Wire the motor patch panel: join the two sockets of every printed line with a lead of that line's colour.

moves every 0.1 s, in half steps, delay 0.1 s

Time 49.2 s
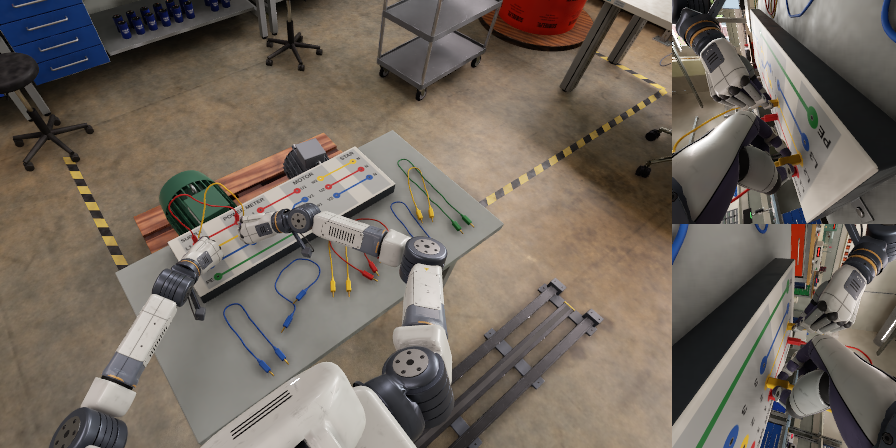C554 R441744421449560562420495440000t515537623i516558625m507545563r490544556l478542551e555704370 L413745400455563563420502441000t512464623i517443624m507455563r490457556l478458551e393712278

hold
Rt502520492i504478491 Lt504474489i504525488
R501500498t501507498i501492498 L498500499t501491497i501509497
R500502500t500499500i500501500 L498502499t500501500i500499500
Rt500497500i500503500 L498504499t500503500i500497500
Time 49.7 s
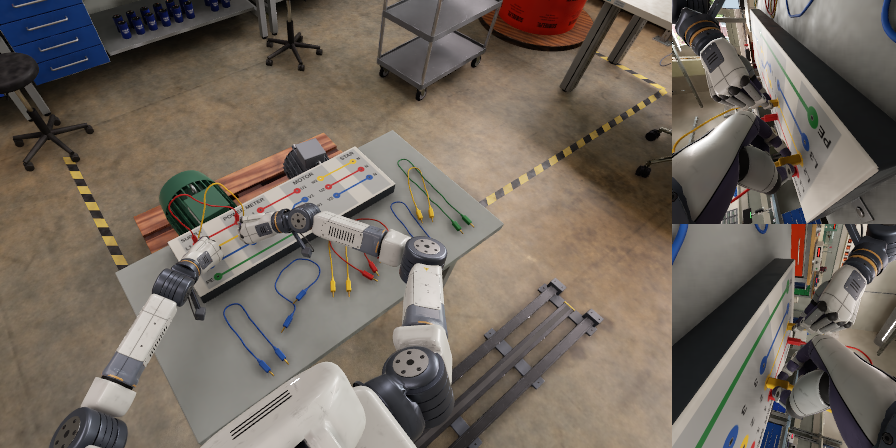C554 R441744421450560562420495440001t515536623i516559625m507545563r490544556l478542551e555704370 L413745400454563563420502441001t512465623i517442625m507455563r490457556l478458551e393712278

R501502498t500496500i499505500 L500502500t500505500i500496500
R506500492t500493500i499506500m500499505r500498504l500498504 L505500494t502508500i499493500m500501505r500502503l501502503
R515494484m500499504r500497506l500499503 L513494482t503506500i499493500m500501506r500501503l500501503
R529482467t501496501i500502500m499499507r500498507l501498506e543472499 L524482461t503503501i499497501m499500506r500502506l501502505
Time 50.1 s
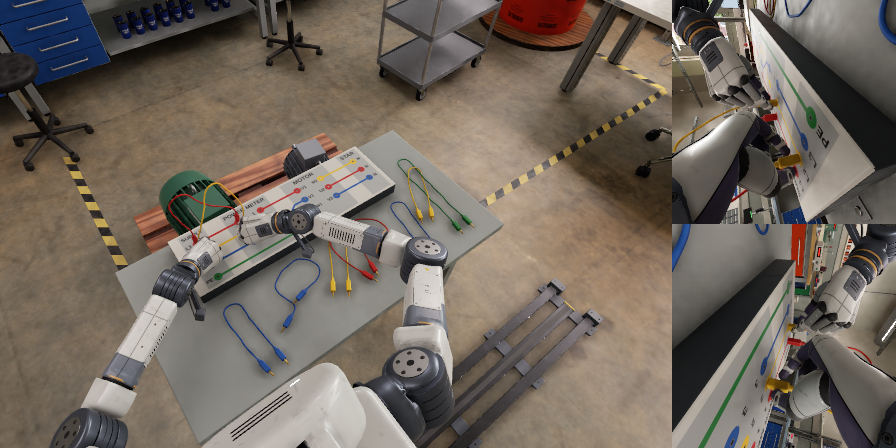C554 R441744420450560563420495440007t514532623i515563625m507545563r490544556l478542551e555704369 L413745400454562563420501440007t512469623i516438625m507455563r490457556l478458551e393713278

R543472452 L533472445m499500506r500501503l500501503
R550466443495500496500m499501504r500499504l500500503 L537464433497500498500m500500502
R548466439492500491500m500500502r500500502l500500502 L537466430492500491500m500500502r500500502l500500502e474498468
R535472439485498486500m500500502r500500502l500500502 L532472434484498485500m500500502
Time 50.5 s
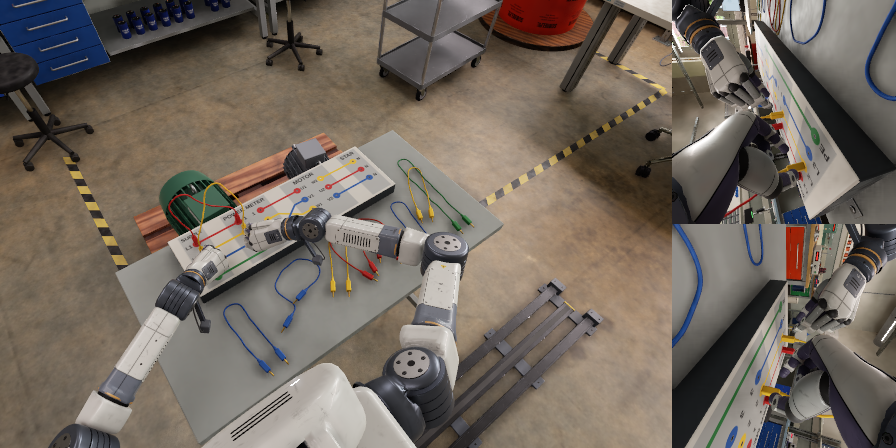C554 R448740412450560562420495440013t515527624i515567625m506544570r490541563l479539557e567697368 L419740391454563563420501440014t515473624i515433626m506456571r490459562l478460556e389716271

R523480439477496481500m500500502 L525482439477498481500m500500503r500500502
R514488441472496477500m500500502 L522486444473496475500r500500502l500500502
R511490441472498474500m500500502 L519490444472496474500
R511492441470498473500 L519492444469496475500m500500501r500500502
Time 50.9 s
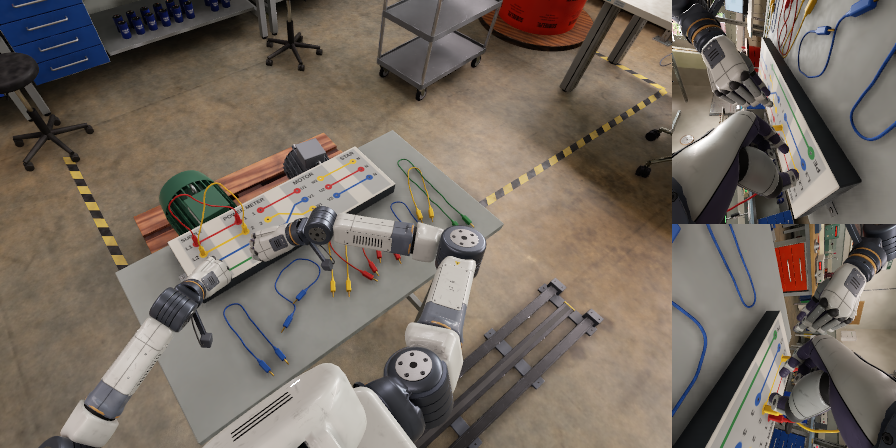C554 R456735397458575551420497440013t515527624i515567625m506544573r490541566l478539559e572691368 L426735375463577552421503439013t515473624i515434626m506456573r490459564l478460558e385713267

R511492441469496475500 L519492444469496475500r500501501l501500500
R509492442471496476500 L519492447470496473500
R509492442471496476500 L519492447472496474500
R510492443472496474500 L518492446472498474500
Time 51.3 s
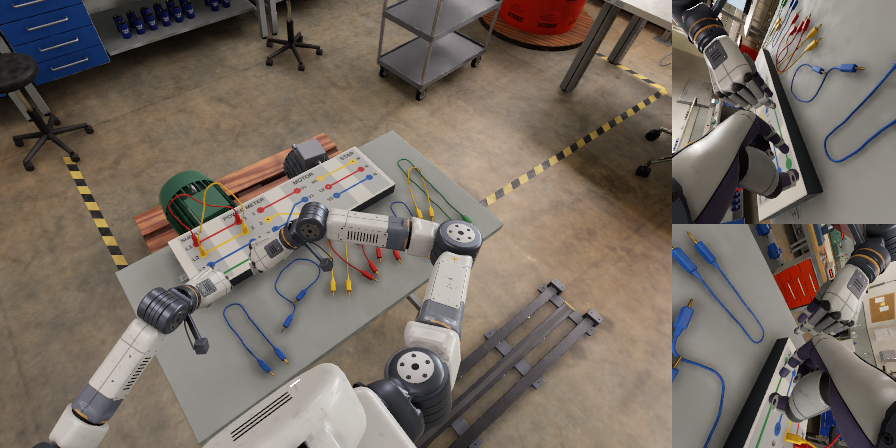C554 R459734383473591532421499438013t515527624i515567625m506543574r490541566l478539559e569688370 L431734362478592532424505435013t515473624i515434626m506456574r490460566l479460559e382712265

R510492443470496473500e470488513 L518492446472498474500
R509494442470498473500 L519494447470496473500
R507496443471498476500 L519496447469496475500
R509500444471496476500 L517500450471496476500
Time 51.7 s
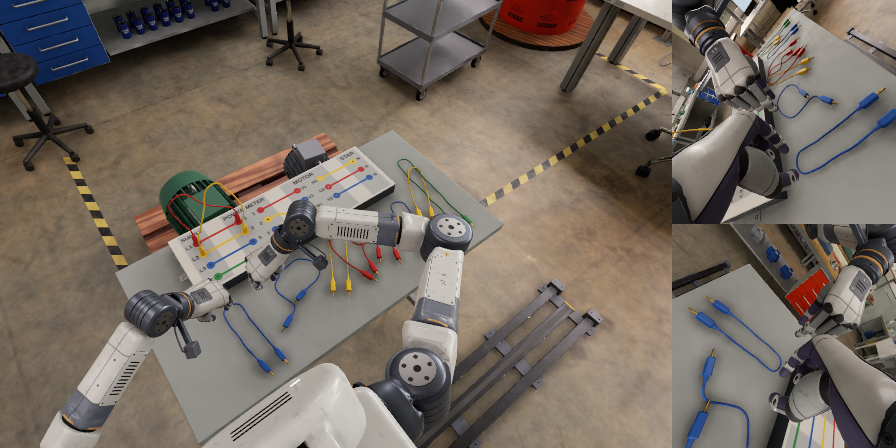C554 R462732370491599511423500437013t515527624i515567625m506543574r490541566l478539559e563686372 L436732349497599512426506433013t515473624i515434626m506456574r490460566l479460559e381712262

R508506449469496475500 L515506454472496474500
R506518455472498474500 L513516460472496474500
R504528461472498474500 L510524463470496473500
R505532464471496476500 L509526467472496474500
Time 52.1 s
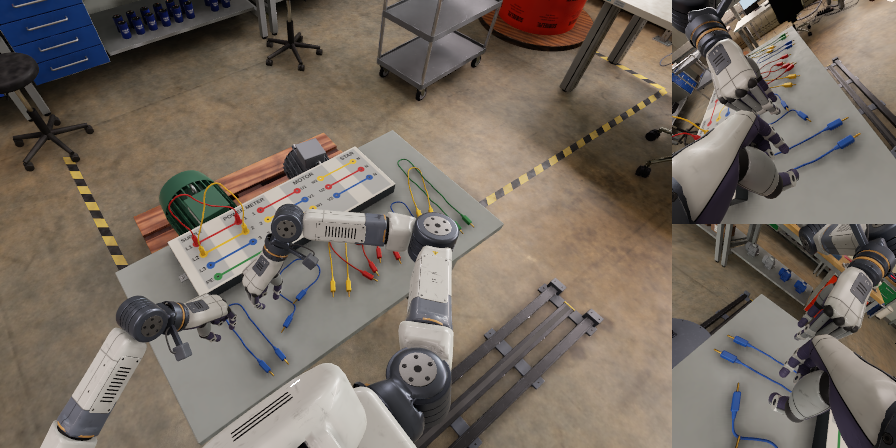C554 R464734358510599489424501435013t515527624i515567625m506543574r490541566l478539559e556688374 L440734338516598490429504429013t515473624i515434626m506456574r490460566l479460559e380714258

R505536464469496475500e463520503 L511530468472496474500
R505538464472496474500 L511530468471496476500
R503536465473498475500 L509530467471498476500
R504534468472498477500 L510528470475498477500
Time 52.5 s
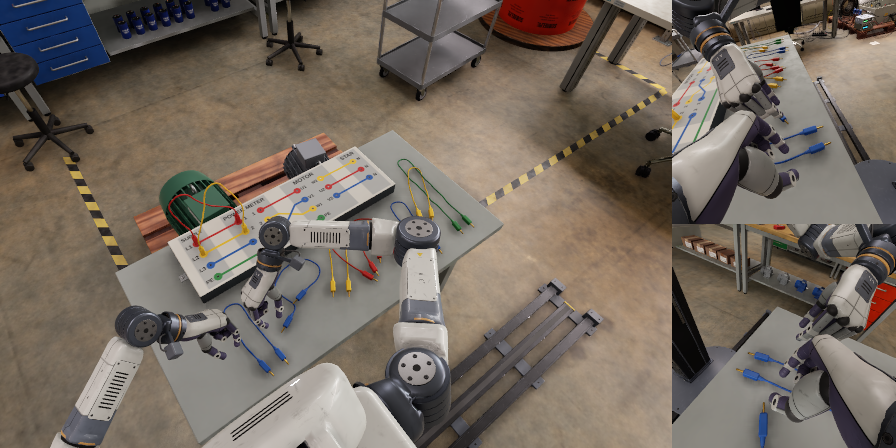C554 R466740350527592471426500433013t515527624i515567625m506543574r490541566l478539559e548693375 L443739331532591473432503427013t515473624i515434626m506456574r490460566l479460559e382720254

R504532471476496479500 L508522476480498480500
R504524478484498485500 L505514484487498488500
R502514487492500491500 L502508491492498494500
R502506494495500496500
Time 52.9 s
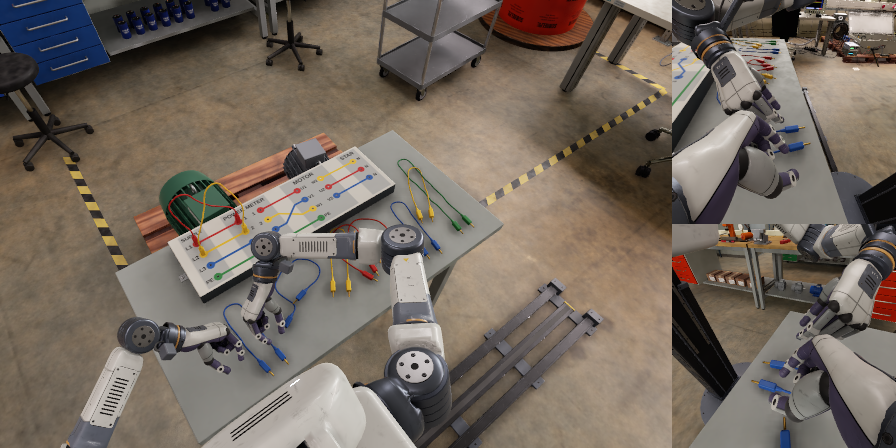C554 R467747343542579455427500431013t515527624i515567625m506543574r490541566l478539559e542699373 L445744324547578459433500425013t515473624i515434626m506456574r490460566l479460559e384724250

hold
hold
hold
R501512488
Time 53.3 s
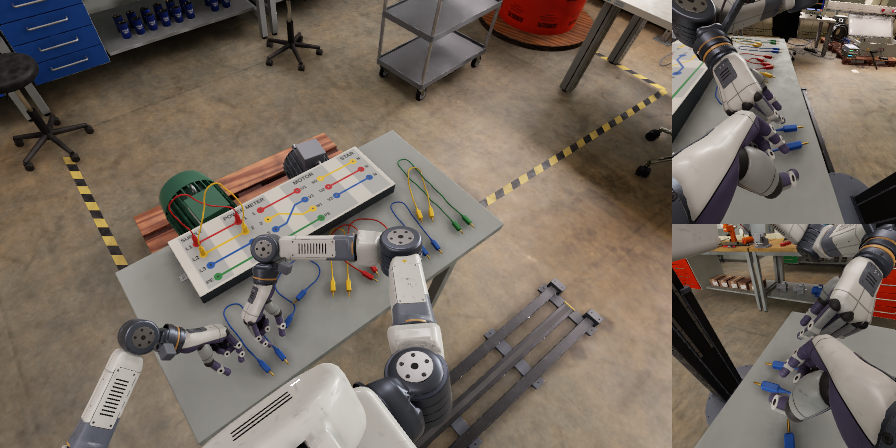C554 R468748341544577453427499431013t515527624i515567625m506543574r490541566l478539559e542699373 L445744324548577457434500425013t515473624i515434626m506456574r490460566l479460559e384724250

R504526478501502498500
R506538475
R507542478500502500500e506512495
R505534486
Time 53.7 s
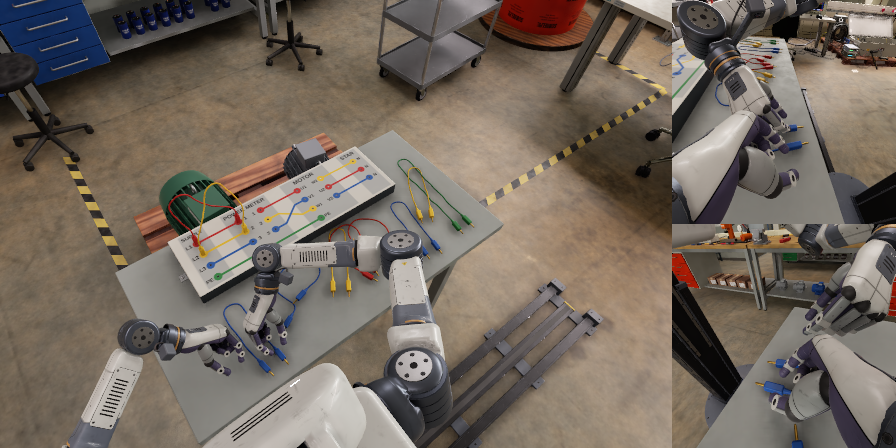C554 R469754337544577453427500432013t515527624i515567625m506543574r490541566l478539559e542702372 L445744324548577457434500425013t515473624i515434626m506456574r490460566l479460559e384724250

R504520495
R501508498
hold
Rt499505500i500495500
R500502500i501490500
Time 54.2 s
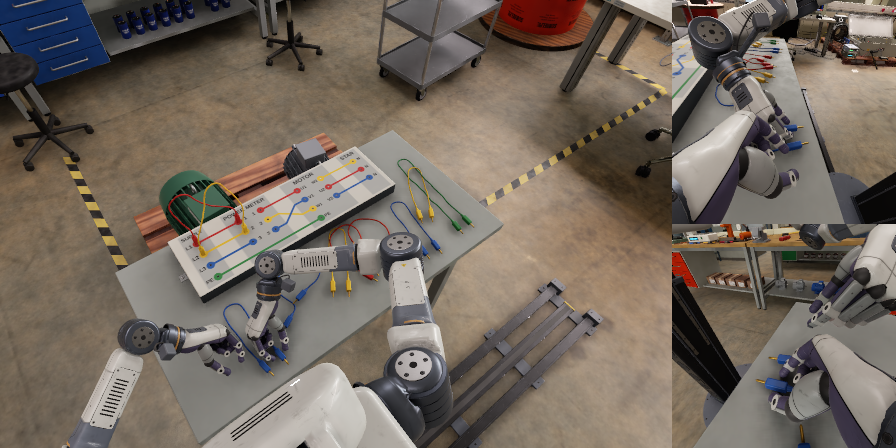C554 R469758336543577453426500432013t516527624i515567625m506543574r490541566l478539559e543703372 L445744324548577457434500425013t515473624i515434626m506456574r490460566l479460559e384724250

Rt499505500i500495500
Rt499505500i500495500
Rt499505500
Rt499504499i501496499
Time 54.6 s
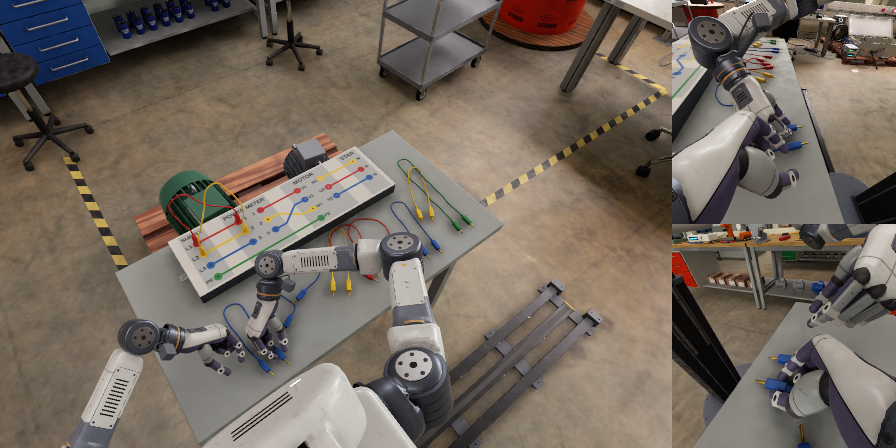C554 R469758336543577453426500432005t516531625i516560625m506544574r490541566l478539559e543703372 L446744324548577457434500425013t515473624i515434626m506456574r490460566l479460559e384724250

Rt500513495i502487495m500500498r500500498l500500498
Rt501521491i504480491m500500497r500500497l501500497
R500498500t500516494i502486494m500500497
R502488501t499510497i501491497m500500497r500500497l501501497
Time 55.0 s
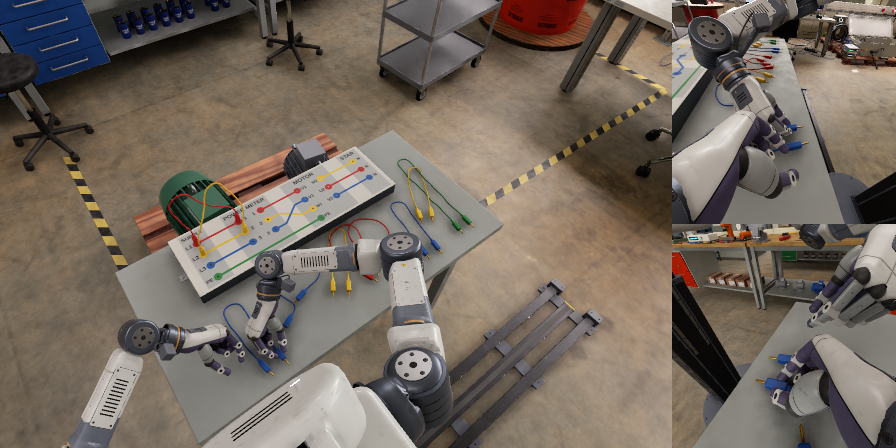C554 R469758336543577453426500432001t517534624i517557625m506544572r490541564l479539558e543703372 L445744324548577457434500425013t515473624i515434626m506456574r490460566l479460559e384724250

R505474506m500500497r500500497 L503502502
R523460522t501510497i502490497m500500497l500500498 L519508512500502500500
R540454537m500500497r500500497l500500498 L536514522
R543460539 L543516527500502500500
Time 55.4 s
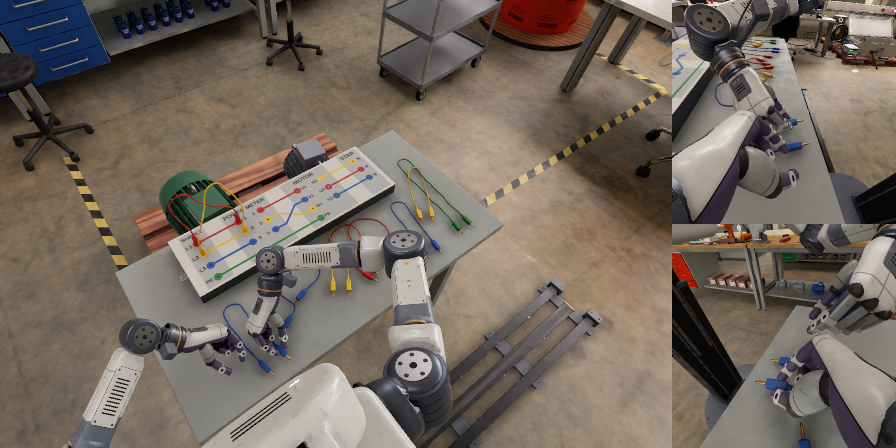C554 R471753338543577453426500432002t515534624i516558625m506544569r490541561l479540555e545701372 L447745325548577457434500425013t515473624i515434626m506456574r490460566l479460559e385725251

R532474531m500500497r500501497l500501498 L538516523500502500500
R517486518 L522510514
Rm500500497l500501498 L506504505
Rt502510497m500501498r499501499
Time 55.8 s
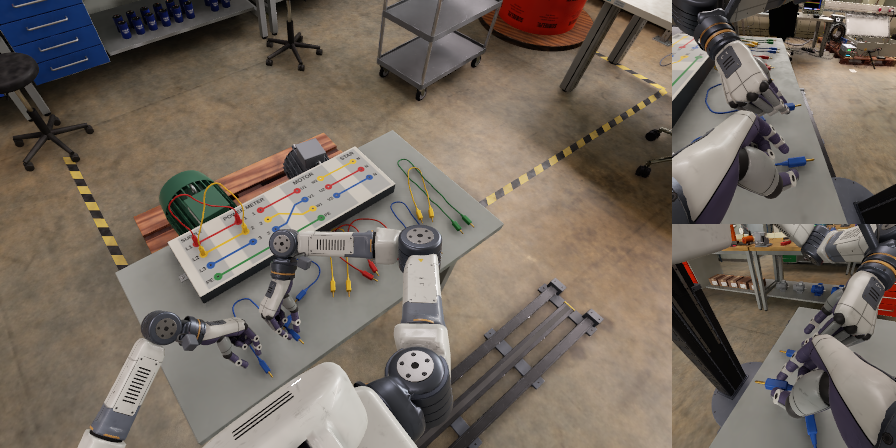C554 R478746345543577453426500433002t516534624i516558625m506544565r490541558l479541552e552697373 L455748329547576456432500426013t515473624i515434626m506456574r490460566l479460559e389726257

hold
L503502500502502501500
Rm500500499r500501499l500501500 L513512500500508500500
L521522498500516500500
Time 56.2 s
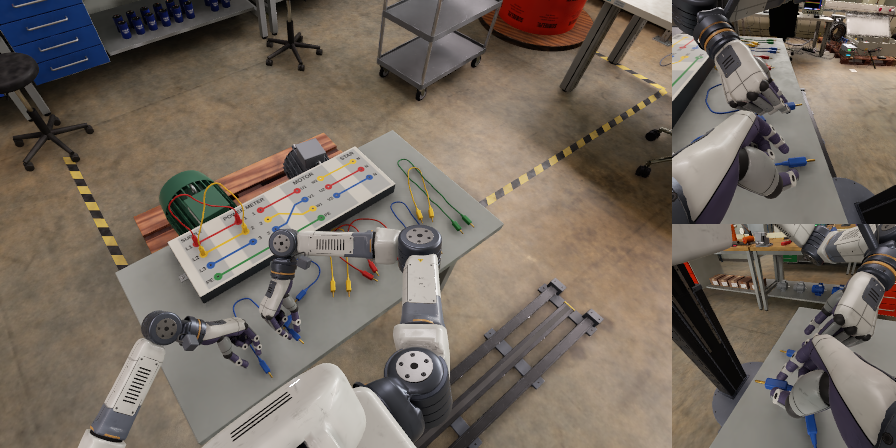C554 R478746344543577453426500432002t516534624i516558625m506545563r490542557l478541551e552697373 L455748329547577457432500427013t515473624i515434626m506456574r490460566l479460559e389726257

L527534497500518500500
L527540497500518500500
L518534496500512500500
L507522498
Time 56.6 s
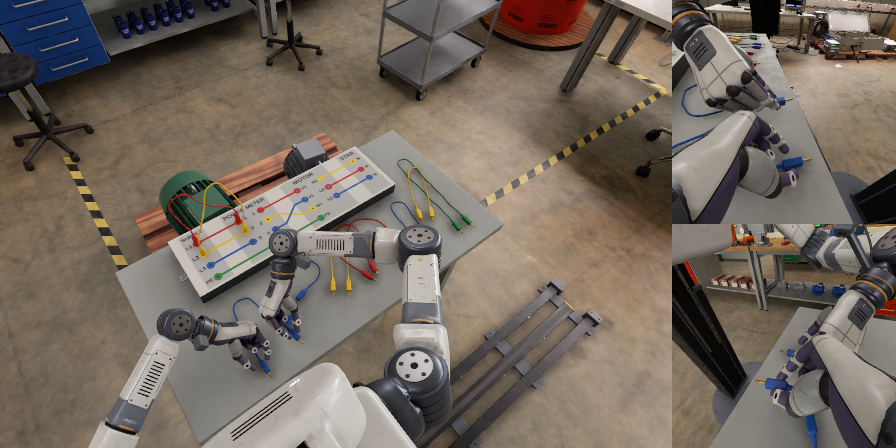C554 R478746344543577453426500432002t516534624i517558625m506545563r490543556l478542551e552697373 L460755329542577451424500435013t515473624i515434626m506456574r490460566l479460559e394728262

L500512497
hold
Lt500495500i500507500
hold
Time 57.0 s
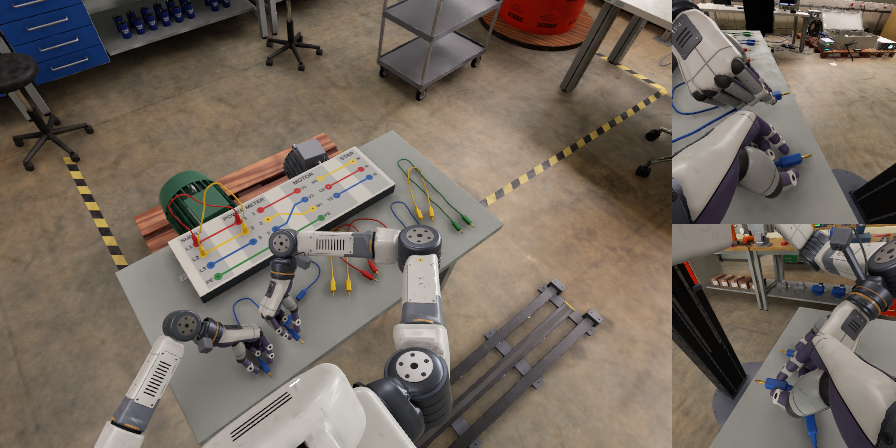C554 R478746344543577453426500432002t516534624i517558625m506545563r490543556l478542551e552697373 L460758328541577450422500437012t515472624i515434626m506456574r490460566l479460559e395729262

Li500507500
Lt499495500i500505499
hold
Lt499499499
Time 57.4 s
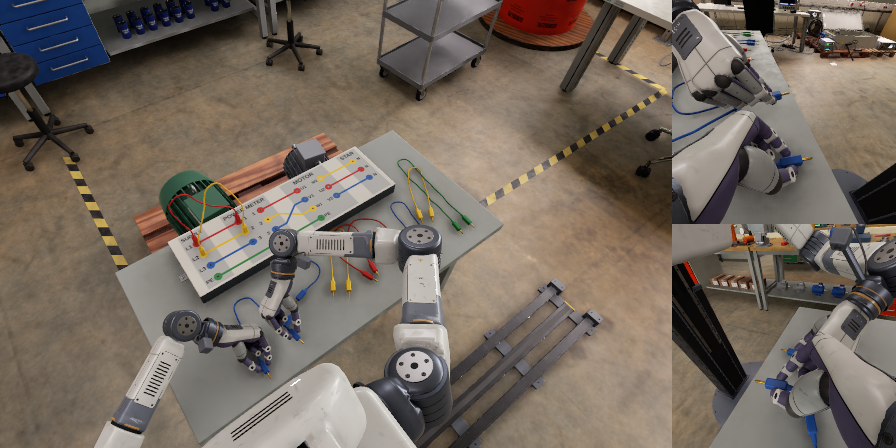C554 R478746344543577453426500432002t516534624i516558625m506545563r490543556l478542551e552697373 L460758328541577450422500437004t516468625i516441626m506456574r490460566l479460559e395729262

Lt500491497i502511497m500500499r500500499l500500499
Lt501484494i503518493m500500497r500500497l500500497
L502498501t500488496i502514495
L500488500t500489497i502511496m500500497r500500497
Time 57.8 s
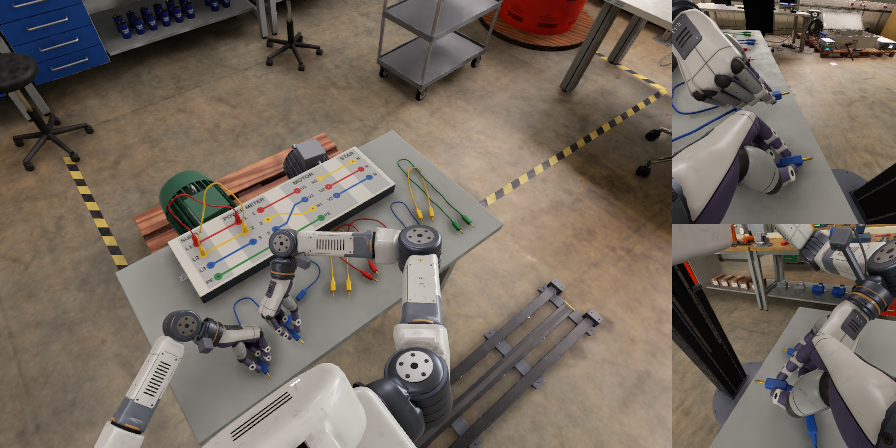C554 R478746344543577453426500432002t516534624i517558625m506545563r490543556l478542551e552697373 L460758328540577450422500437002t516467624i516443625m506456573r490460565l479460558e395729262

Rt502510497 L498472499m500500497r500500497l501499498e488486503
L495454496m500500497l501499498
L492446494t501488496m500500497r500500497l501499498
L494460495m500500497r500500497l500500498
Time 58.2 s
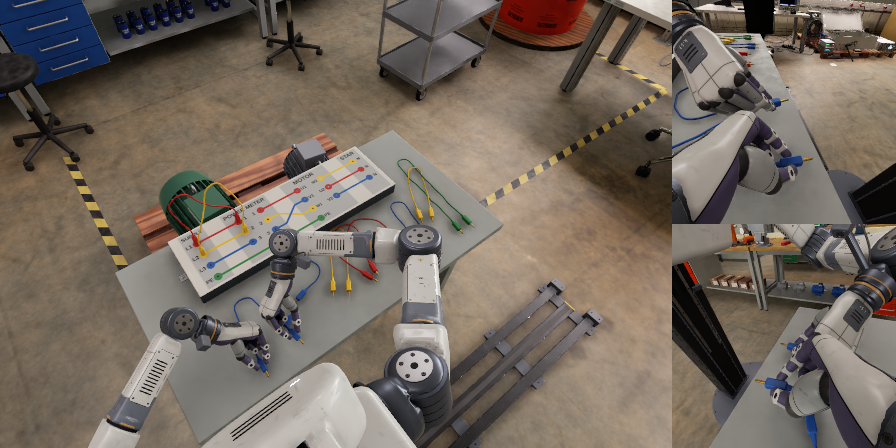C554 R478746344543577453426500432002t517534624i517558625m506545563r490543556l478542551e552697373 L460754328540577450422500437002t515467624i516444625m507456570r490460561l479460555e393727262

L497480498
Lm500500497r500499498l500500498
hold
Lm500500497r500499498l500499498
